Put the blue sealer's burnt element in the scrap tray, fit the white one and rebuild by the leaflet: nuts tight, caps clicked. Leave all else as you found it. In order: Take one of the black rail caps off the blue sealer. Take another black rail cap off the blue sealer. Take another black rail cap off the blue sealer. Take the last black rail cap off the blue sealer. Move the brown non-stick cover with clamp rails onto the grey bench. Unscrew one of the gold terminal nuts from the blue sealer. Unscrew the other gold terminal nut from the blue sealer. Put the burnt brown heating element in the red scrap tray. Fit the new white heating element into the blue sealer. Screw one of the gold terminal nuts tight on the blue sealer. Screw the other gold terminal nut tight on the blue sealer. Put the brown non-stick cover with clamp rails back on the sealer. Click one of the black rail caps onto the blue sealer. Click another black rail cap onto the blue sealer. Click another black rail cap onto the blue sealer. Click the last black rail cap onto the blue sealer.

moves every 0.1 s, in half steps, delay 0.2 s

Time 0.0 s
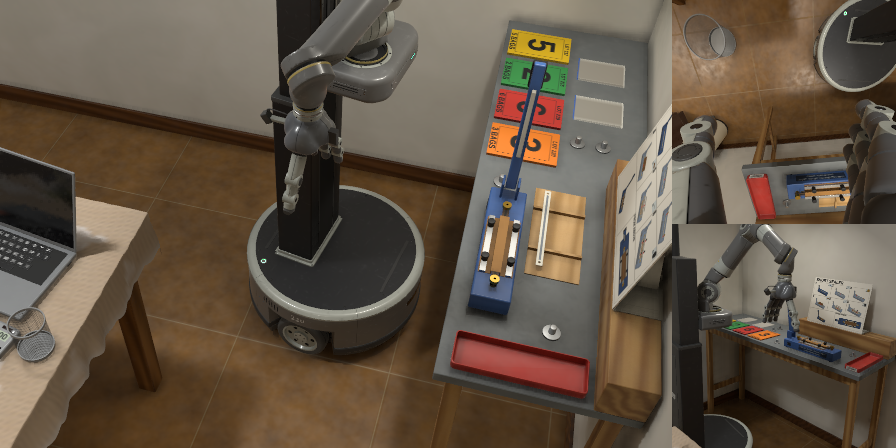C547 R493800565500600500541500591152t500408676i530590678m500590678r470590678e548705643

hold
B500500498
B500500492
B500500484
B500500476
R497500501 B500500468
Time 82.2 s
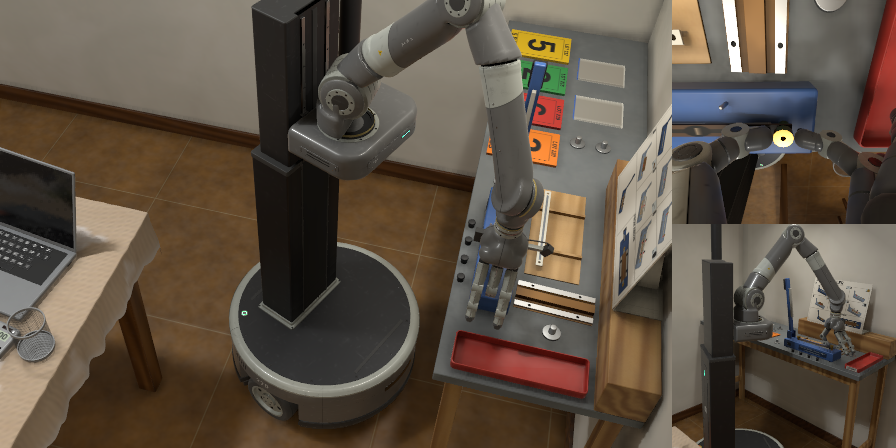C547 R598854539500600500459500409022t500476658i530621660m500521660r470620661e572710597

R500500500500562500500t500500501m500495500
R498500499500518500500m500495500
Rt500501499i500503497m500498499
R500500500500488500500t500505497i500502498m500494496r500498501
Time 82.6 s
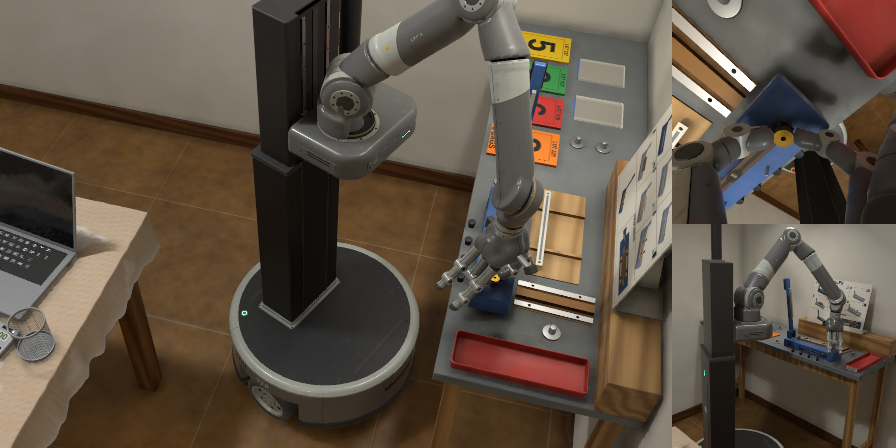C547 R598854539500600500409500459019t500477658i530621660m500519660r470625657e579714604

R500500500500448500500t500509496i500498502m500490494r500495504
R500500500500408500500t500509496i500494504m500488494r500492506
R500498500500390500500i500494505r500493505
R500498500500386500500i500494505r500496503
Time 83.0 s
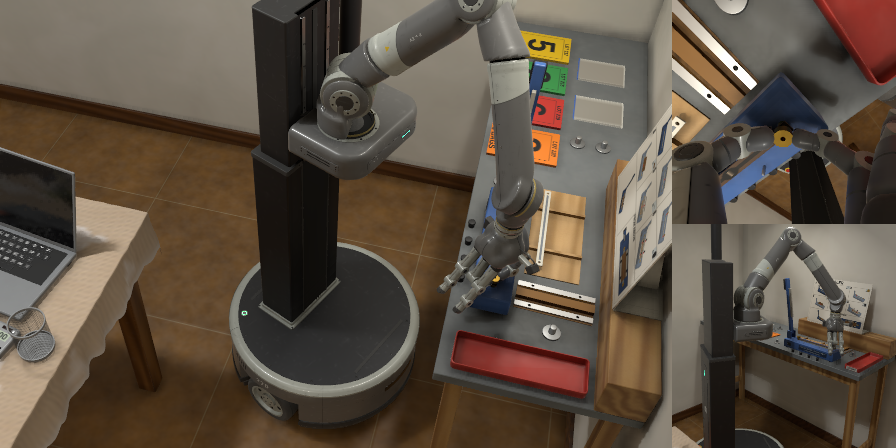C547 R598854539499600500417500444016t500478657i530618663m500518659r470618663e578713603

R500498500501386498500t500508496i500492505r500499500
R500498500501386498500i500495503m500488494r500501499
R500498500500386500500
R500498500500386500500
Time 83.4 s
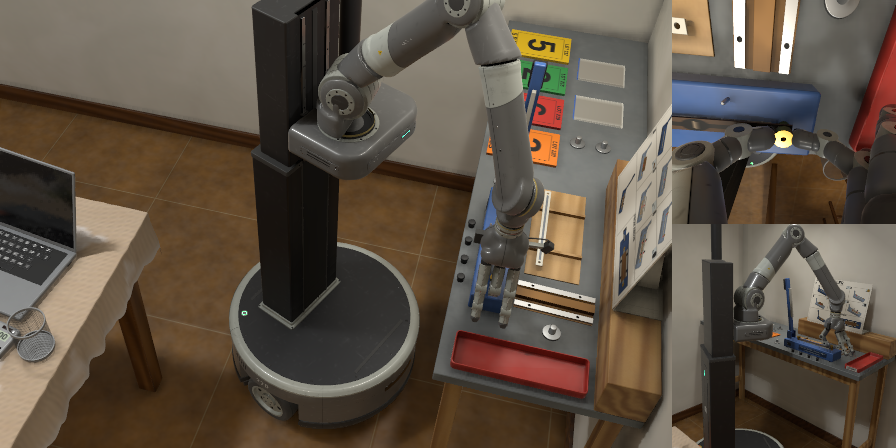C547 R598854539500600500489500401015t500479657i530610669m500518659r470607671e570709595

R500498500502386501500
R500496500502386501500
R502498501500386500500
R500498500500388500500
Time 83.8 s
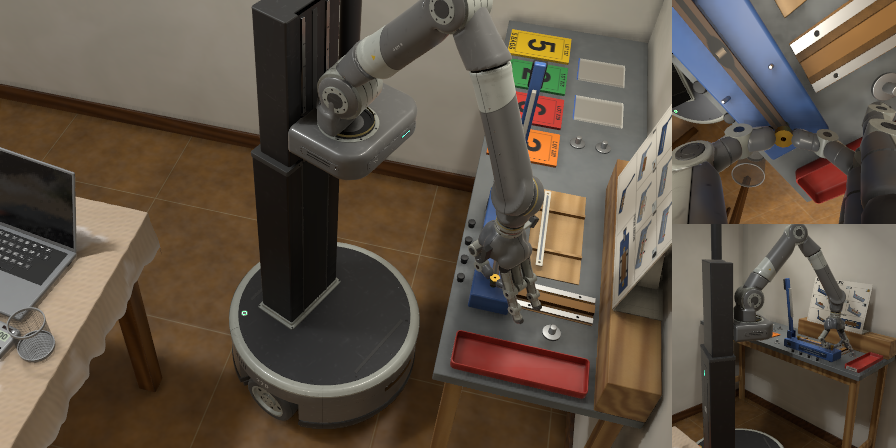C547 R598854539500600500570500428015t500479657i530602674m500518659r470604673e563707588

R499496502502388501500
R499496502502394501500e477498480
R500498500501434498500
R500498500
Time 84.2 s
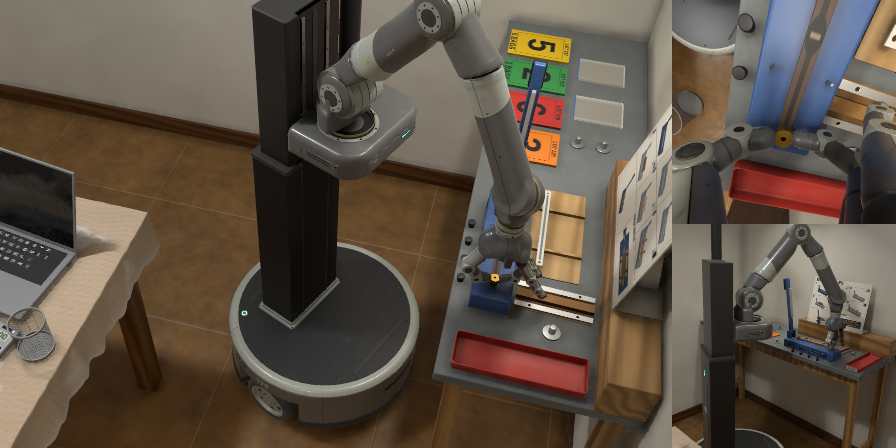C547 R599854539499600500600501508015t500479657i530602674m500518659r470604673e556707582

hold
hold
R499490502
R500482500500502500500t500506497i500506496m500489495r500504497
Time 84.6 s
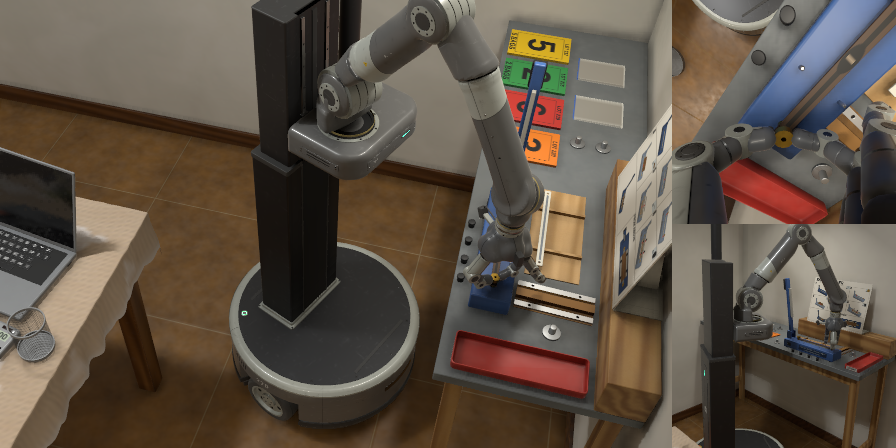C547 R599854539500600500593500537015t500479657i530602674m500518659r470604673e554707580

R500480500500516500500t500506498m500490496
R503484499500536500500t500505498m500491496
R507486497499556502500
R509488494499572502500
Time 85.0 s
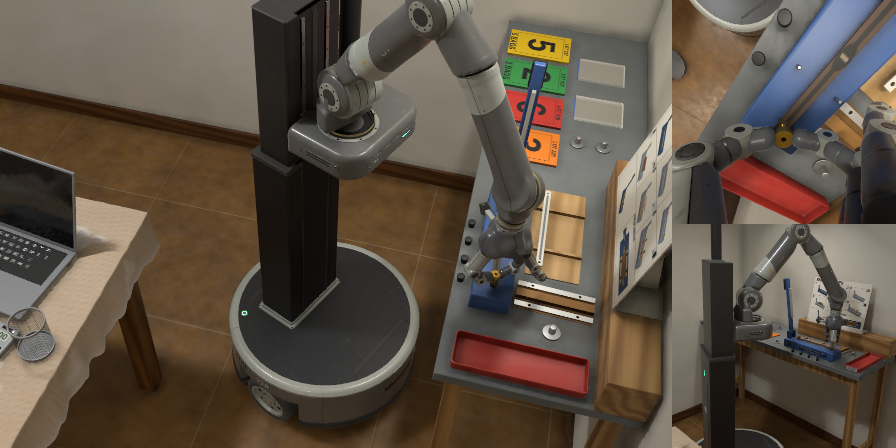C547 R598851539500600500595500531015t500479657i530602674m500518660r470602674e553705582

R512492493500580500500m500491496
R513494492500584500500
R512498493500586500500m500492496
R513500494500586500500
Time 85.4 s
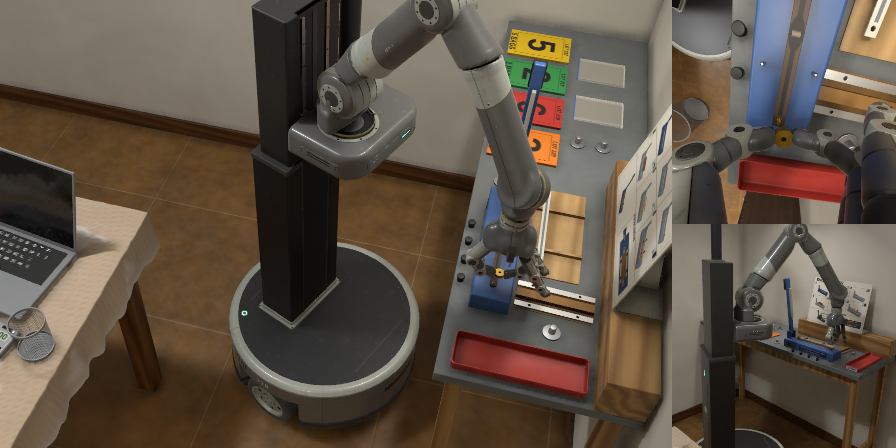C547 R600848538500600500598500480015t500479657i530603674m500518660r470602674e557705586

R512502493500586500500t500504498
R512504493500588500500
R510508495498586499500
R508510495498584499500
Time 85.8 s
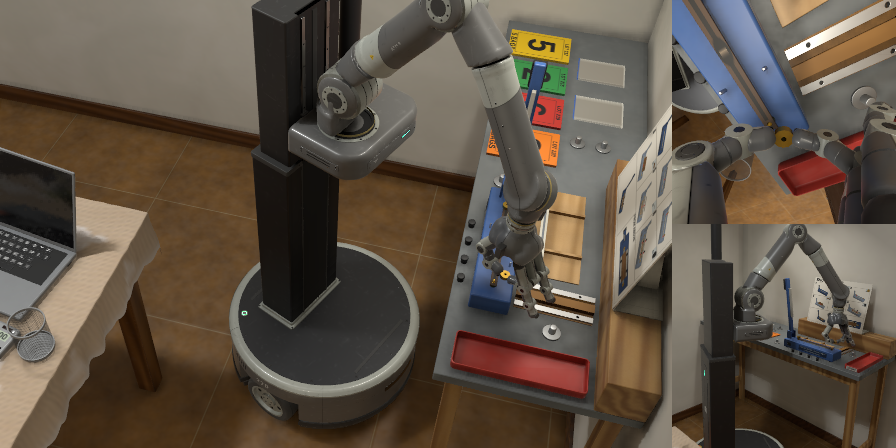C547 R603848536499600500565501424015t500479657i530603674m500518660r470602674e563707589

R507512497500582500500
R505516496500574500500
R502520497498554499500
R501518498498532499500
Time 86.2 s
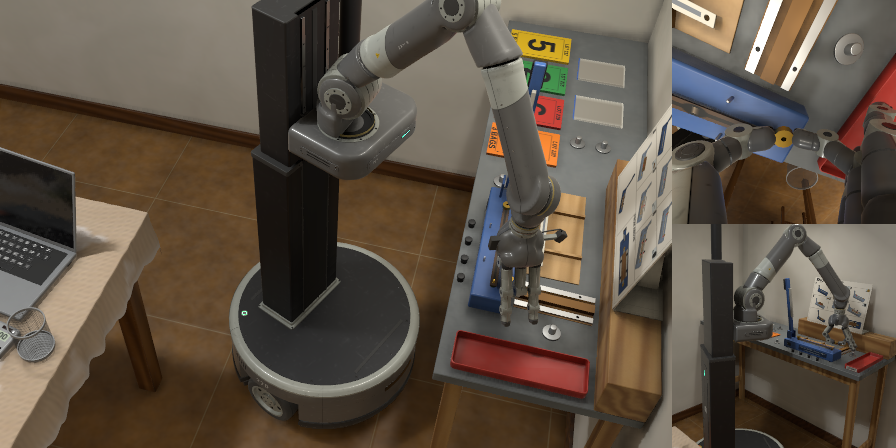C547 R605850535500600500504500400015t500479657i530603674m500518660r470602674e569710593

R499510502500514500500e515510507
R500504500500504500500e508506505
hold
hold
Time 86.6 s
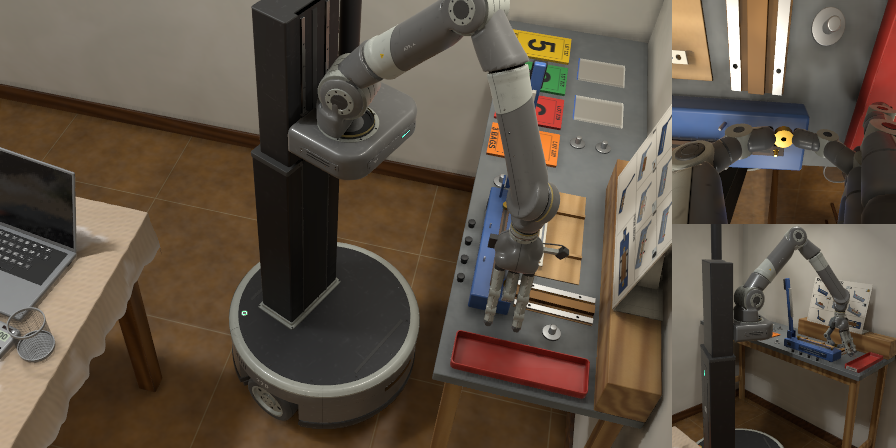C547 R605854535500600500475500403015t500479657i530603674m500518660r470602674e574713594

R498506499500500500500
R498512499
R498514499t500504499
R500514500t500503499i500504497m500494497r500505497
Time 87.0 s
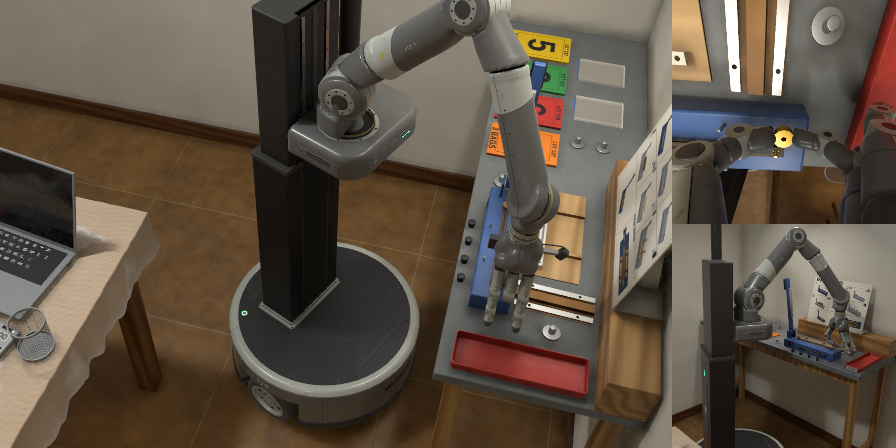C547 R605855535500600500475500403015t500479657i530603674m500518660r470602674e574713594

Rt500501499i500502499m500498499r500502499
R500502500t500499500i500501500m500501500r500501500
Rt500498500m500502500r500499500
Rt500497500m500503500
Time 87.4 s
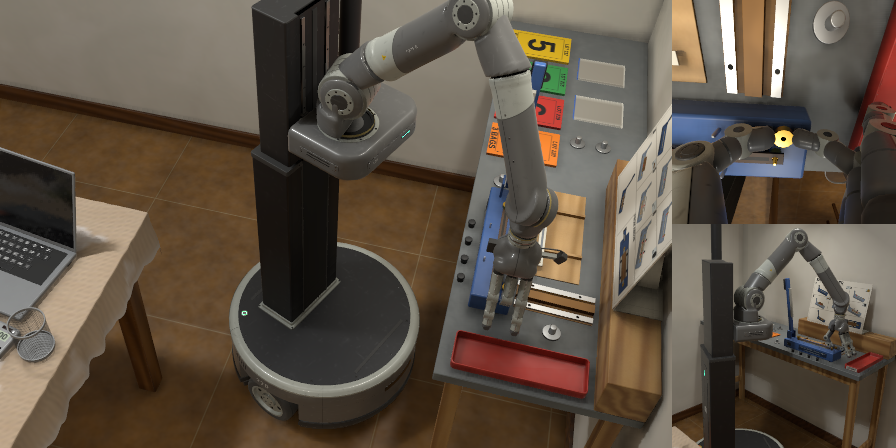C547 R605858535500600500475500403016t500479657i530602674m500518660r470603674e575714593

Rt500497500i500499500m500503500r500498502
R500500500500502500500i500504498m500503500r500501500
hold
Rr500503498
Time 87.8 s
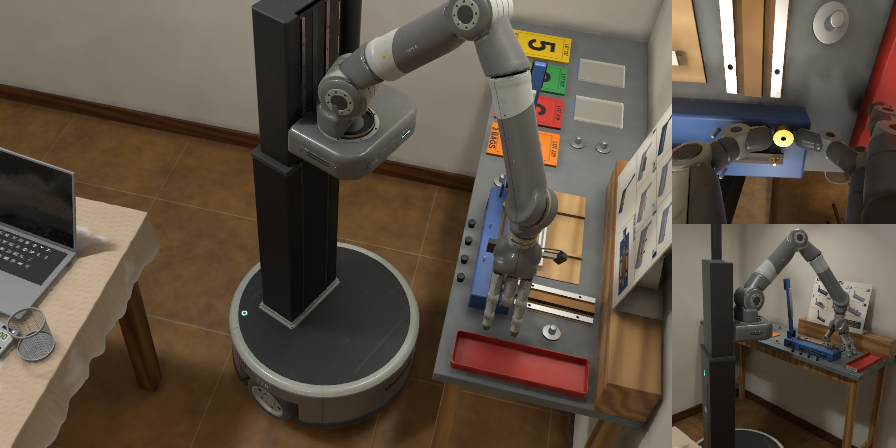C547 R605858535500600500475500403022t500476657i530602674m500521660r470601674e575714593

R500498500t500499500m500502500r500504498
R499484502
R501468506500502500500t500499500i500506496r500510494
R504460524499514502500i500511492r500514490
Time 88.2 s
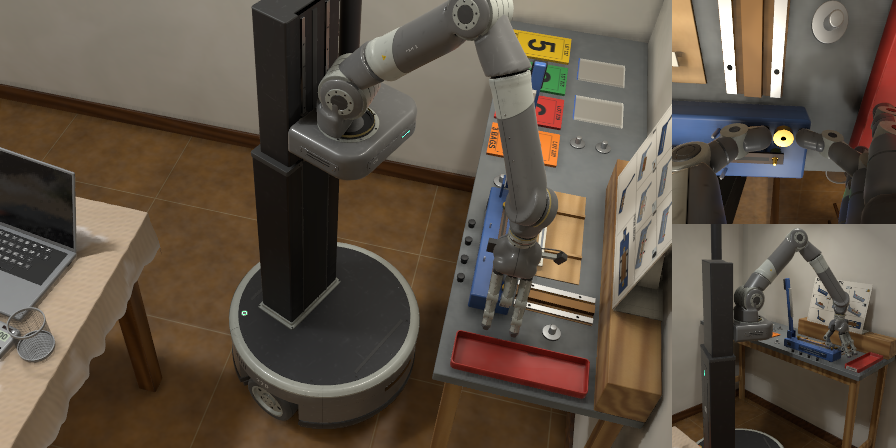C547 R605857535500600500474500403025t500475657i530607671m500523660r470602674e575714593

R506462547501530503500i500509493r500513490
R511472564502550504500i500506495r500509492
R510482569503566507500t500499501i500505496r500509492
R510490569504574505500i500507495r500508493
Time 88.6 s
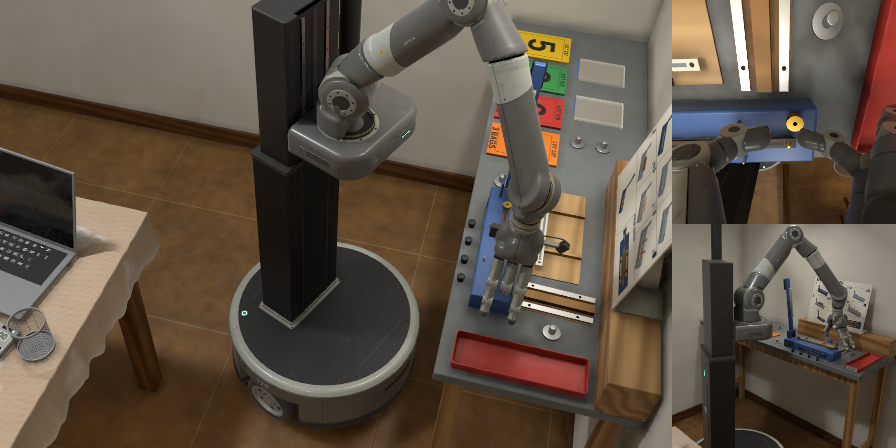C547 R606850540499600500463500407027t500474657i530614666m500524660r470614666e573710600

R510496566504576505500
R507498562507578504500i500505496r500507494
R508500560507580504500i500506494
R508500560506580502500
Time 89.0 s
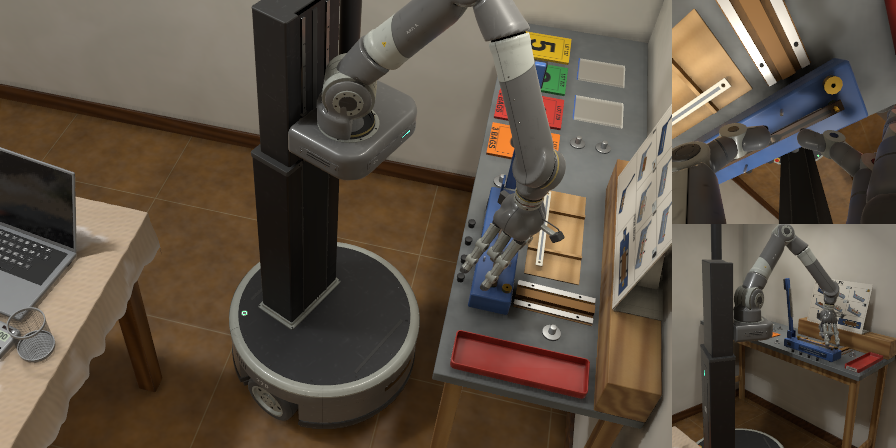C547 R608847555497600503420500440027t500473658i530618663m500524660r470618663e574708613

R508500560507580500500i500503497r500505496
R506500561507580500500i500503497
R507500562507578500500i500503497r500502498
R508500565506576499500
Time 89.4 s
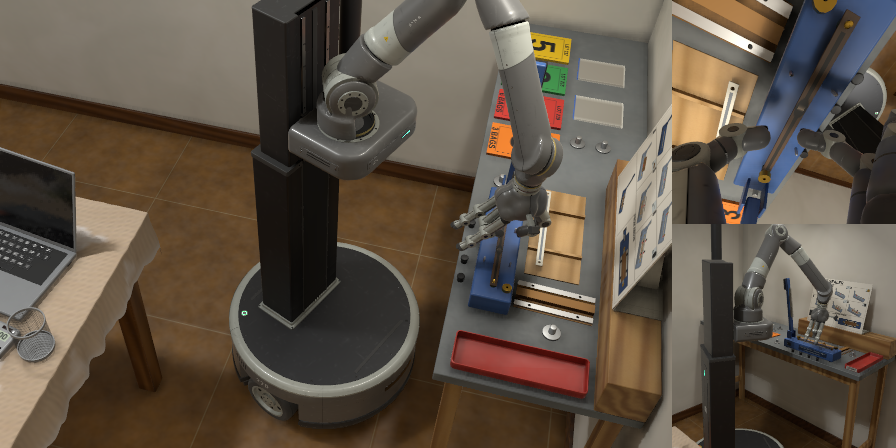C547 R610847569500600510400500498028t500473658i530620661m500524660r470623659e575709623

R507500569505574496500i500503497
R508502572505568496500i500503497
R508504572504558498500i500506494
R507506559503536499500
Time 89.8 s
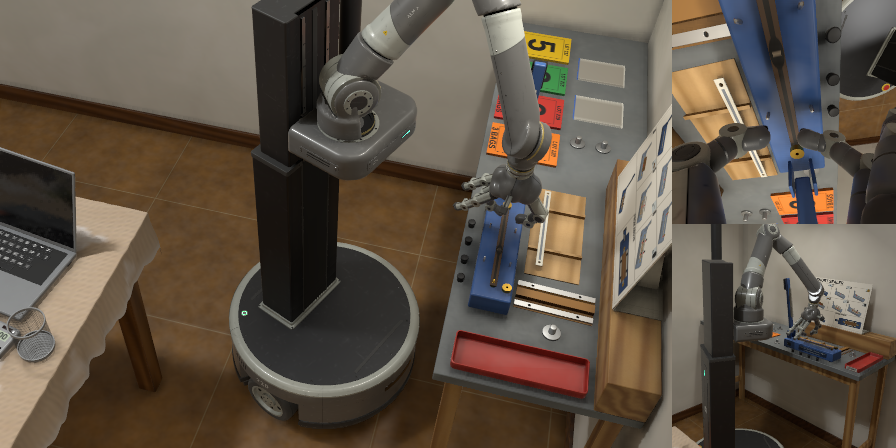C547 R612847583508599512416500555028t500473658i530618663m500524660r470625657e572707635

R505508544501516498500
R503506521
R500502507
hold
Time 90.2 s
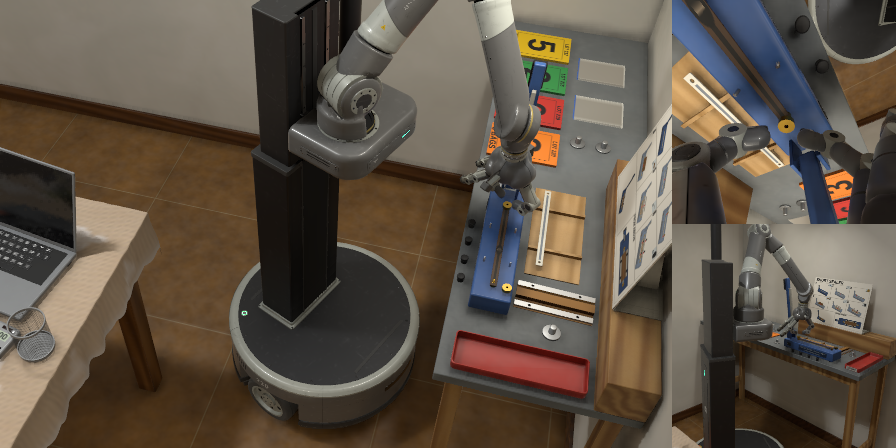C547 R614848596513599510437500578028t500473658i530619662m500524660r470625657e569706645

hold
R500512500502500501500
R501522498
R501526498
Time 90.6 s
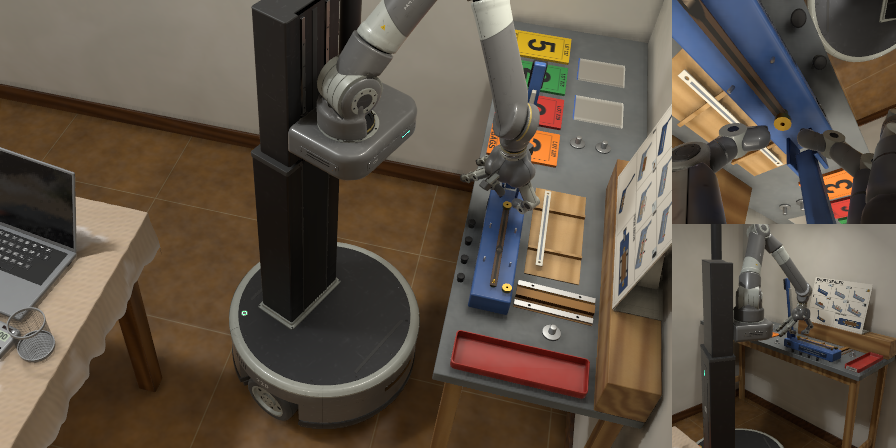C547 R614849597513599511437500577028t500473658i530619662m500524660r470625657e568706645

R500524500t500504500m500496500
R500514500500498500500t500505500m500495500
R500504500t500505500m500495500
R500500500501500498500t500504500m500495500
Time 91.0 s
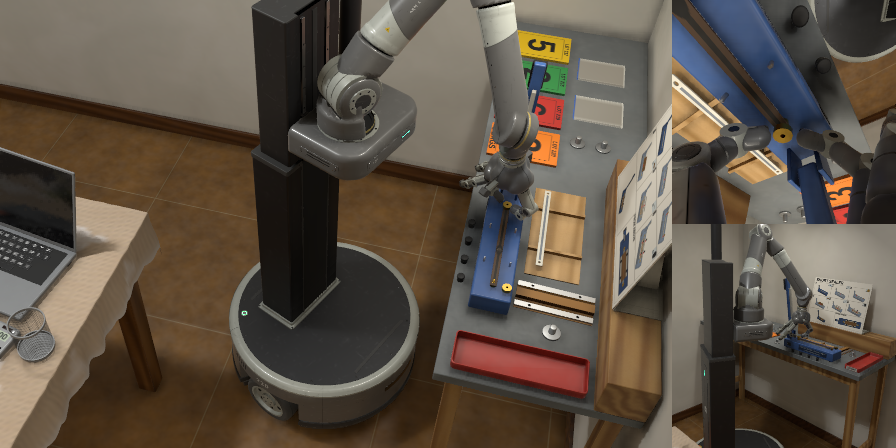C547 R614854597513599511437499577024t500475658i530619662m500523660r470625657e573710644

R499500502501504498500t500498500m500495500
R500500500500502500500t500500499m500498499
R500500500t500503497i500503498m500493496r500495504
Rt500507496i500499501m500490494r500493506
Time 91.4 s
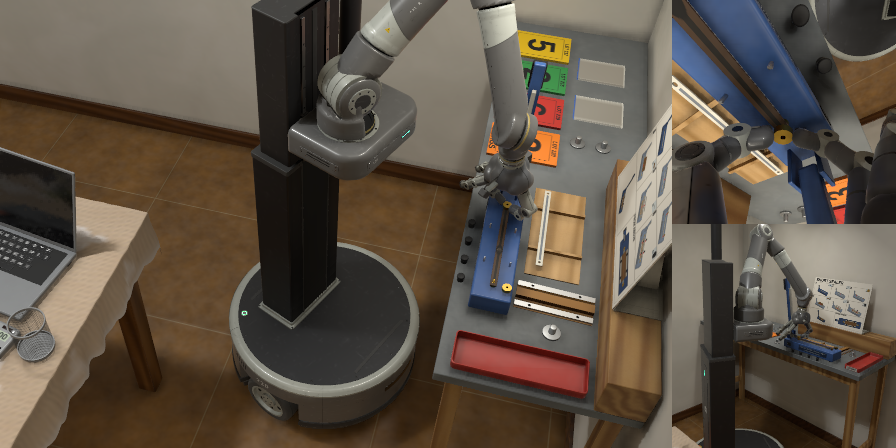C547 R614854597513598511437499578018t500476658i530619662m500518661r470625657e573710644

Rt500504498i500494505m500494497r500493506
Rt500502499i500491507m500496498r500492506
Ri500492506r500492506
R500498500500492500500i500494504r500492506
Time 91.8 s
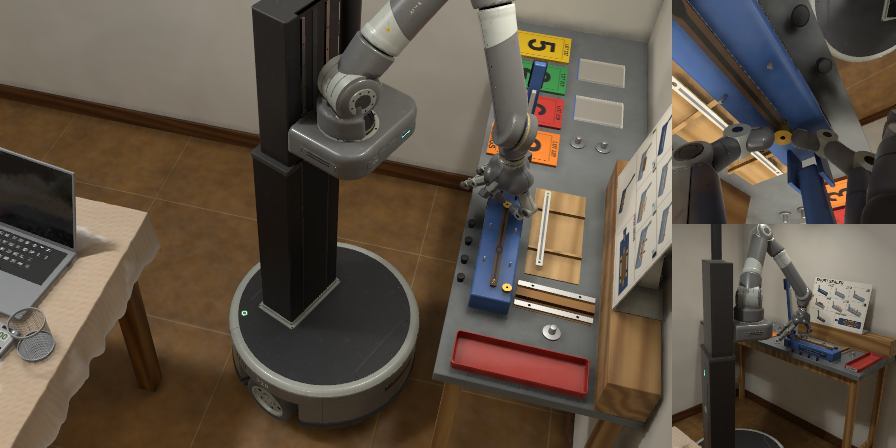C547 R614854597513599511437499578016t500478657i530616664m500518659r470618663e573710644

R500498500500450500500t500504499m500494498r500492505
R498500499500408500500i500498501r500492505
R499500497500390500500t500505498i500496502m500493497r500493504
R499500497500388500500t500505498i500495503m500492496r500493504
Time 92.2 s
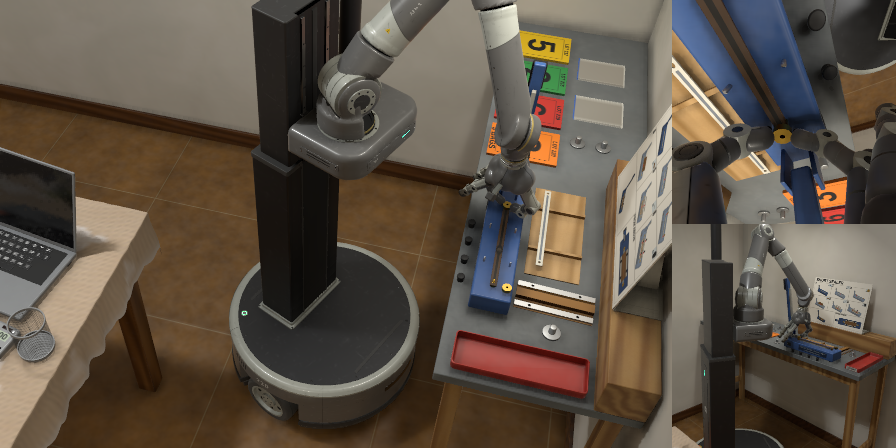C547 R614854597510599514419500559016t500478657i530608670m500517659r470607670e574709642

R501500498502388501500t500506497i500495503m500490495
R501500498502394501500t500505498m500492496r500497501
R501500498503436499500t500501500i500501499m500497499r500502499
R500500500500490500500t500499500i500503498m500501500r500504498
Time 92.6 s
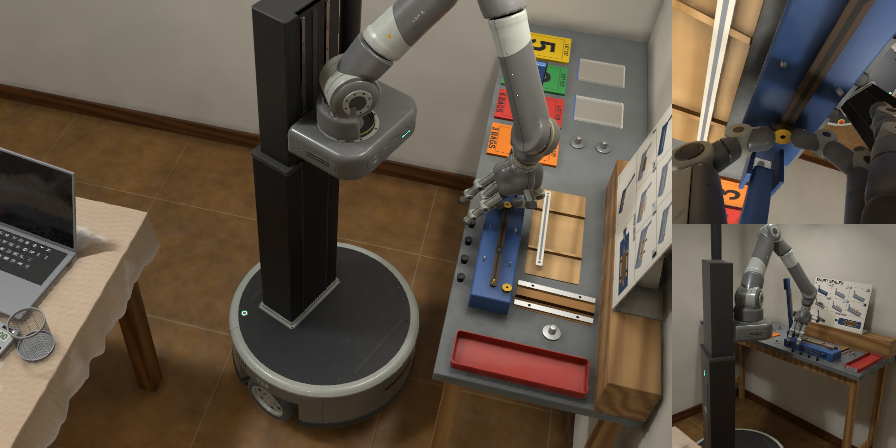C547 R613854597495598517403499477015t500479657i530603673m500517659r470600674e575709633

R500500500500548500500t500497500m500502500e502502516
R500500500500594500500m500502500
R499500502500612500500t500498500
R499500502500614500500
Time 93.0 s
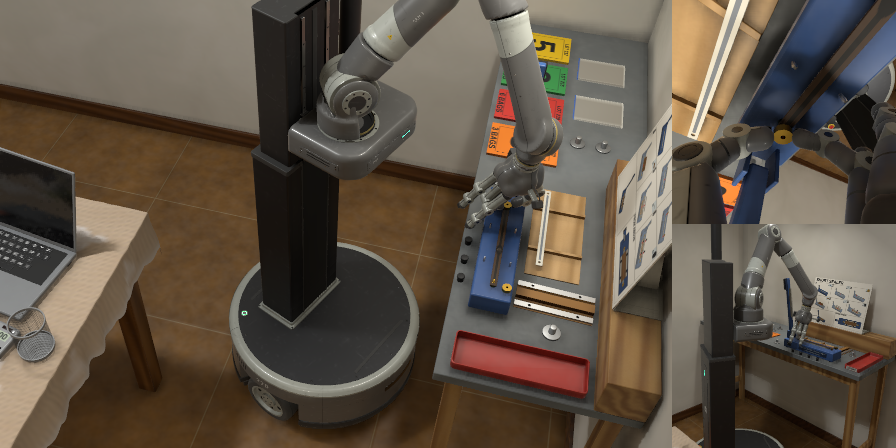C547 R614854597497598517401500484019t500477657i530605671m500519660r470603673e576709632

R499500502500612500500t500501500i500502499m500501500r500501499
R500500500499604502500t500505501i500519486m500496500r500521484
R500500500497562501500t500506501m500495500
R500500500498518499500t500500501m500499500
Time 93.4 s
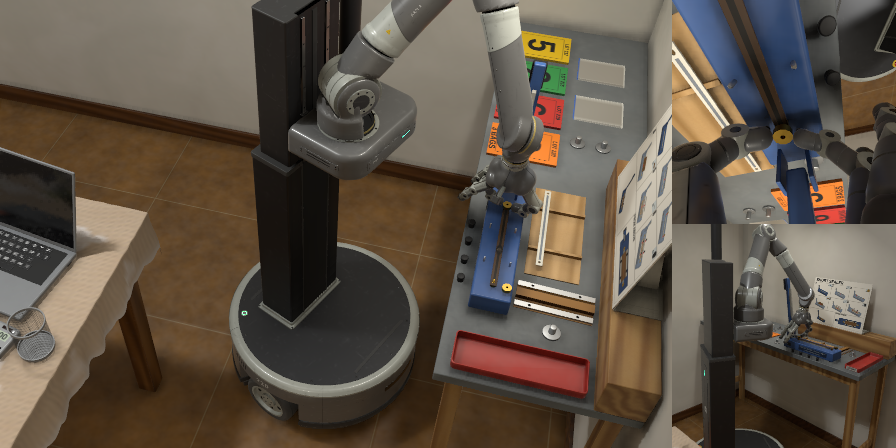C547 R614854597511598514424499565021t500476657i530607670m500520660r470604672e574709640

Rt500502498i500503497m500496497r500504497
R500502500500490500500t500505496i500497503m500490494r500497503
R499502502500450500500t500508495i500493506m500487493r500493506
R500500500500408500500i500492506r500492506
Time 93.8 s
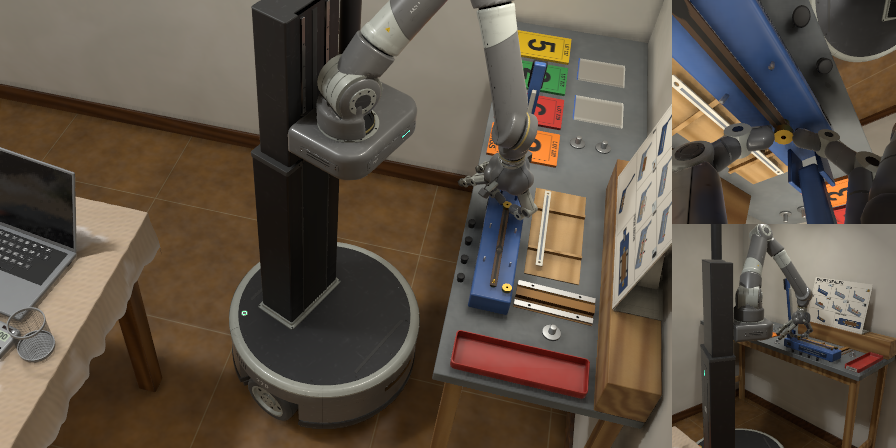C547 R614854597513598511436500577018t500478658i530623659m500519660r470623658e573710644

R499498497502390501500t500508497i500492506r500492506
R500498500502388501500t500508497i500492506r500492505
R500500500500388500500i500492505r500492505
R499500497501396498500t500506497i500495503m500491496r500495503
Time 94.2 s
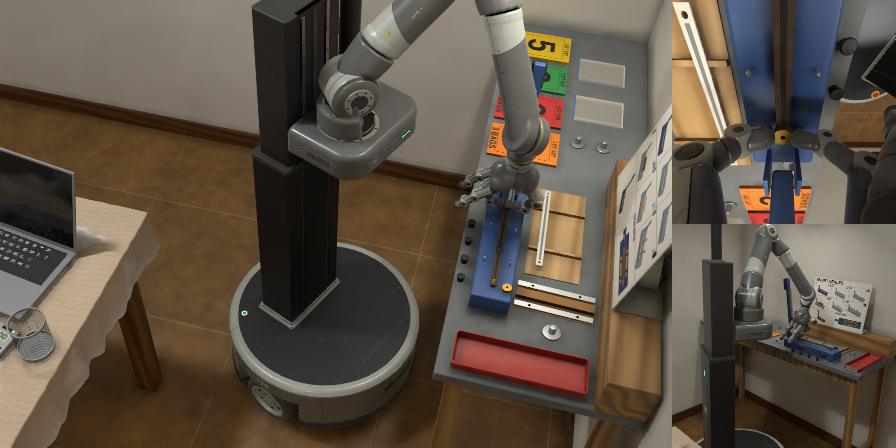C547 R614854597503598517402499519016t500478657i530614666m500518659r470614665e575709637

R499500497500436500500t500502499i500502499m500497499r500502499
R500500500500488500500t500499500i500506496m500501500r500505497
R499500502500548500500t500498500m500502500
R497500501500594500500t500498500i500503498
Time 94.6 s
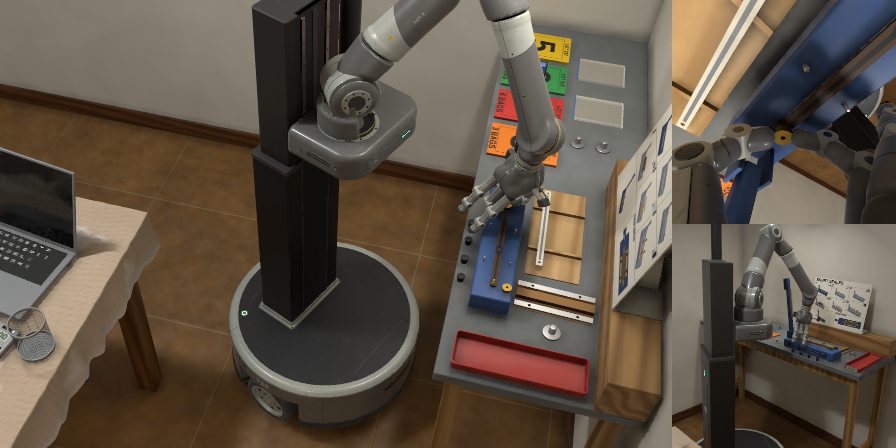C547 R613854597493598516409500460017t500478657i530611668m500518659r470610668e576709631

R499500502500612500500i500504497
R500500500500614500500e493502541
R500500500500614500500i500505496
R502500501500604500500t500501501i500513489m500497501r500512491
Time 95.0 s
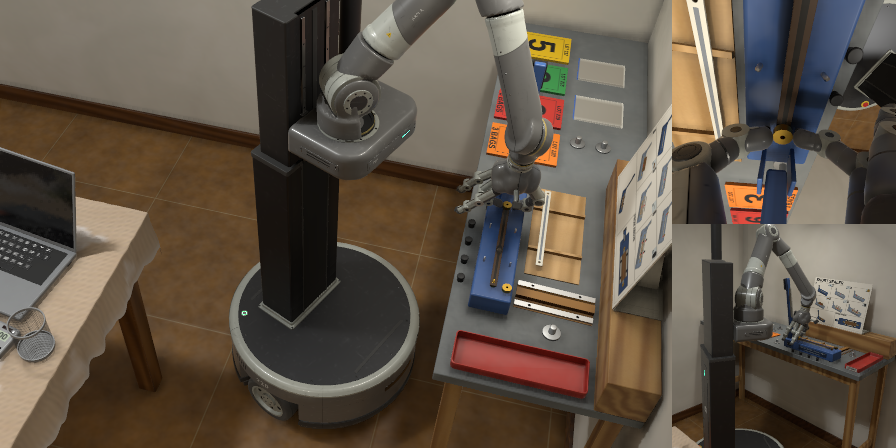C547 R614854597504598517404499528020t500476657i530612668m500520659r470613666e575709635

R500500500500562500500m500496501
Rm500499500
Rt500504498i500506495m500496497r500501499
R500500500t500507497i500500499m500491495r500496504
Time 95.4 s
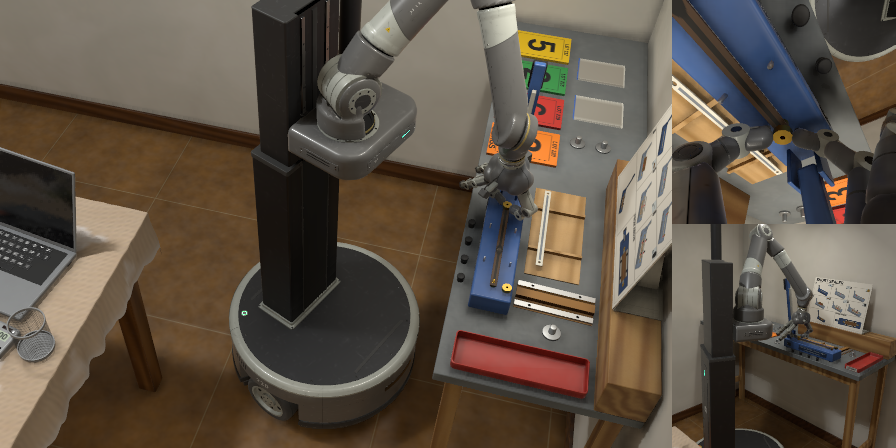C547 R614854597513598512437499578019t500476658i530619662m500518661r470624658e574710644

Rt500509496i500495504m500487493r500492507
Rt500508496i500492506m500488494r500492507
R500498500500492500500t500508496i500492506m500487494r500490507
R500498500500452500500t500508496i500492506r500492506
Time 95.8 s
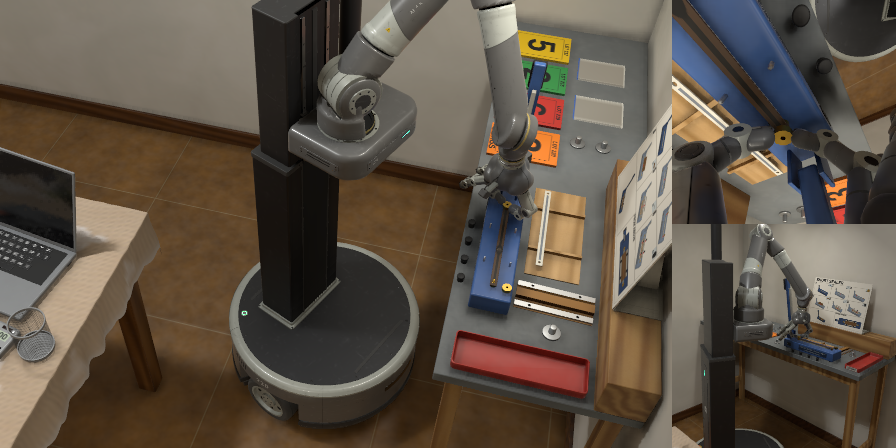C547 R614854597513598512437499577016t500478657i530618663m500518659r470619662e574710644

R500498500500408500500i500492505r500493505
R499500497500390500500i500492505r500493504
R499500497500388500500i500493504r500497502
R499498497500388500500i500493504r500498501
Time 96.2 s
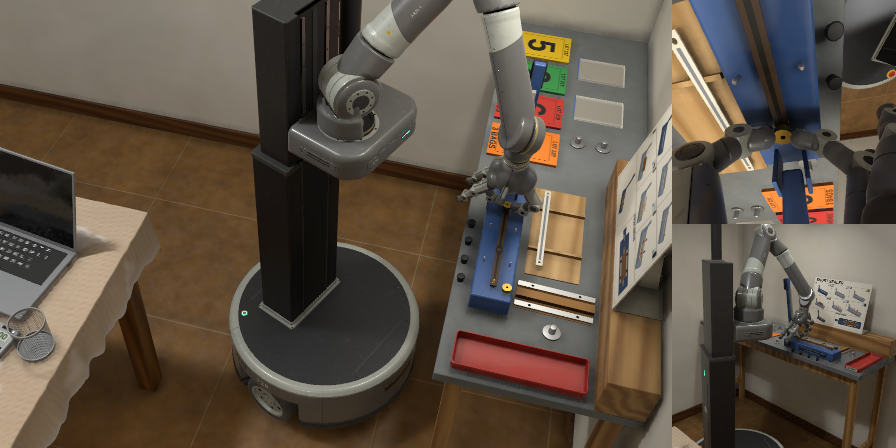C547 R614854597506598516408499540015t500479657i530608670m500517659r470609669e574709639

R501500498503396499500t500506498i500496502m500491496r500497501
R501500498503438499500t500502499i500501499m500497499r500498501
R500498500500488500500t500499500i500504498m500501500r500501500
R500500500500548500500t500498500i500504498m500502500r500502499
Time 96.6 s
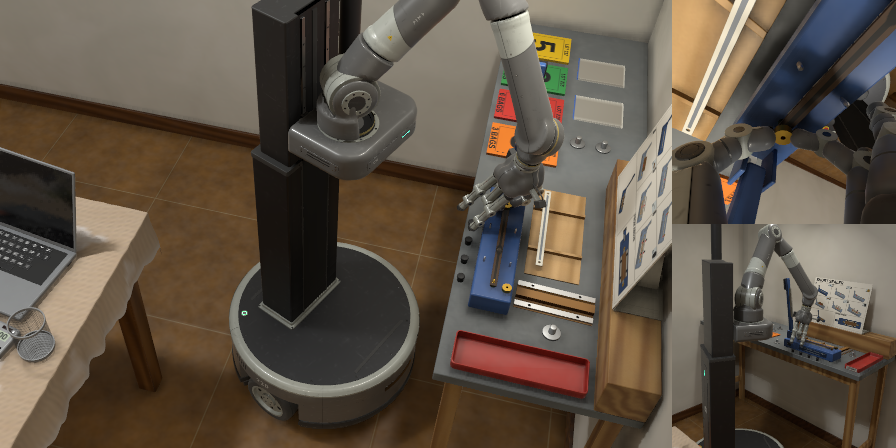C547 R613854597493598517407500462015t500479657i530601674m500517660r470604672e576709632

R497500501500594500500t500497500
R497500501500612500500
R499500502499614502500m500500499r500501499
R501500503499612502500r500500499e495504552
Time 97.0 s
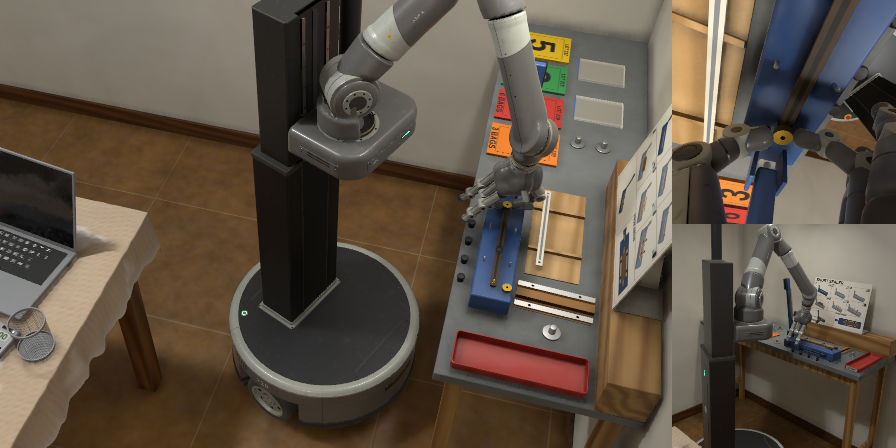C547 R613854597501598518400500506020t500476657i530605672m500520660r470602674e575709633

R502500501498604499500t500505500i500520485m500496500r500525482
R500500500498564499500t500506501
Rt500501500m500500501
Rt500502498i500503497m500496497r500507494
